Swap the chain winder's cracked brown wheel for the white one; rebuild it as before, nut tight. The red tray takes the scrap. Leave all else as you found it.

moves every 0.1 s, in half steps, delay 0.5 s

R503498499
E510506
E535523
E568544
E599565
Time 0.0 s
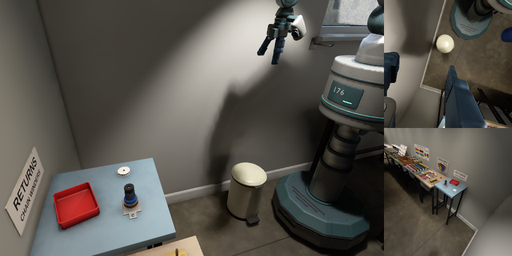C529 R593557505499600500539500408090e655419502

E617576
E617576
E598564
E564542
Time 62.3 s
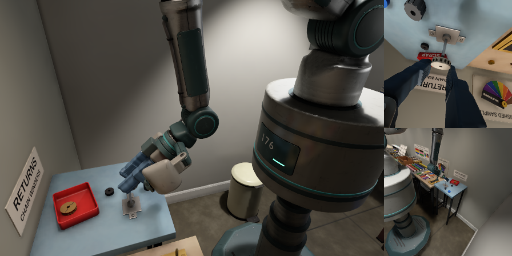C529 R459603355428565477525495403036e499466368

R496504499
hold
hold
hold
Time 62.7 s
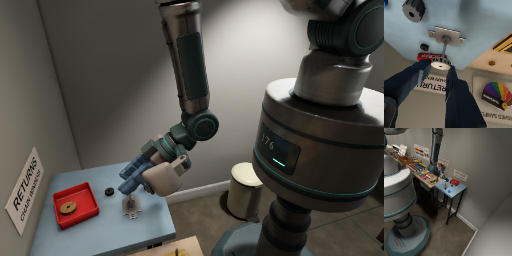C529 R459604355427565478525495403036e499468367

hold
hold
hold
R502520498
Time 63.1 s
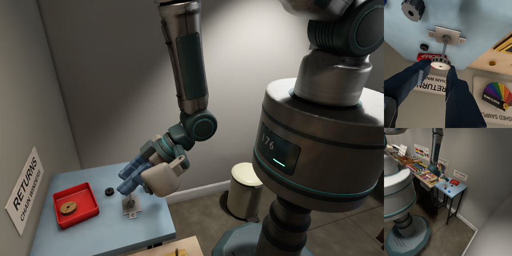C529 R458605355428565477525495403036e499468367

R502542498
R500554500
R502548500
R502534500
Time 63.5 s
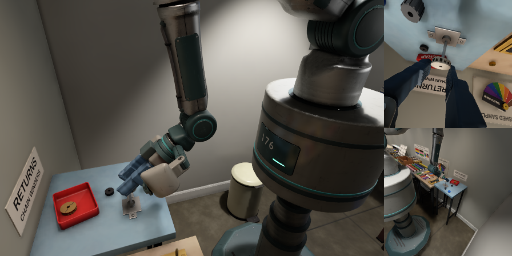C529 R458605355428565477525495403036e499468367

R502522500
R502510500
hold
hold
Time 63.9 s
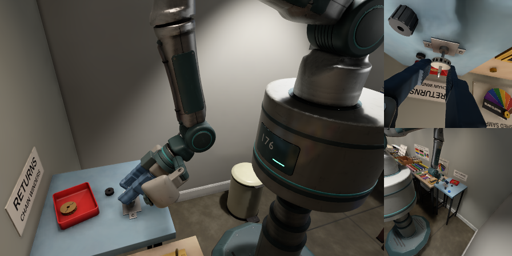C529 R458615355427565477525495403036e495478366

R502500500500500500512
hold
hold
hold
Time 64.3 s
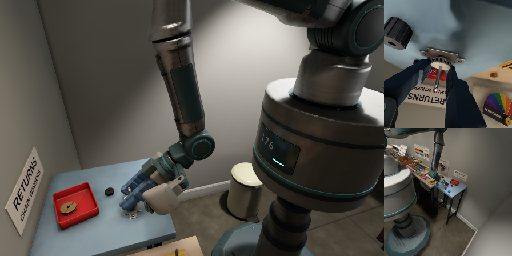C529 R458618355427565477525495403036e494482366

hold
hold
R522482505
R541466511500500500495
R547450526500502500500
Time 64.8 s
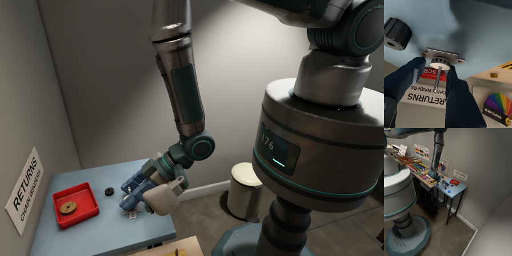C529 R458619355427565477525495403048e494482366

R537442541500506500500
R518438561500512498500
R501442577500518498500
R492468590500522498500
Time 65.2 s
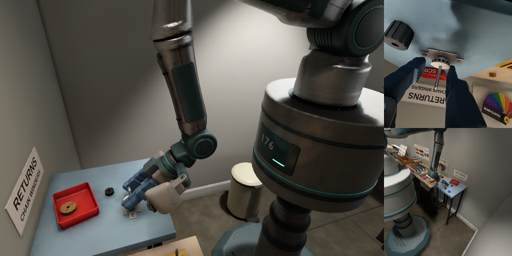C529 R462616356428565478525495403048e495479366

R489498594500522496500
R491522582500520496500
R494528566500516498500
R497526544502510500500
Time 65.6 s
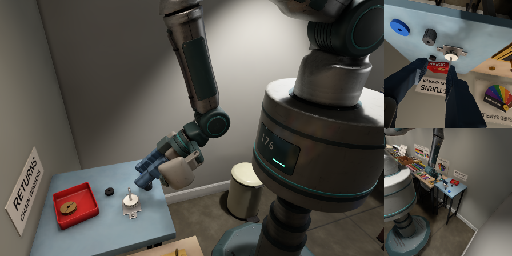C529 R467605366427566482519495402043e497471372

R499516528502506500500
R501506512
R502500504500502500500
hold
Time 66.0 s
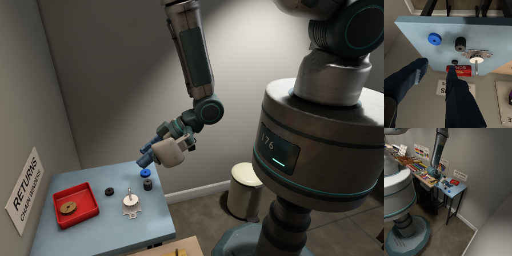C529 R465606384427568492505494400043e496467386

hold
hold
hold
hold
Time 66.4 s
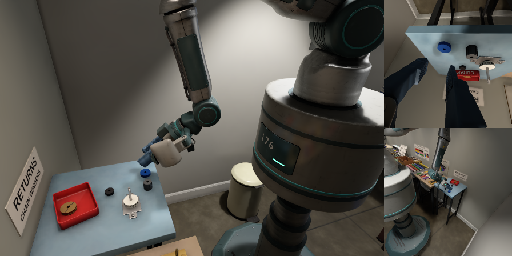C529 R465609389427568495501495400043e495471392

R494518499
R488538499
R486550500
R490544499
R496534500
R500520502
R502508502
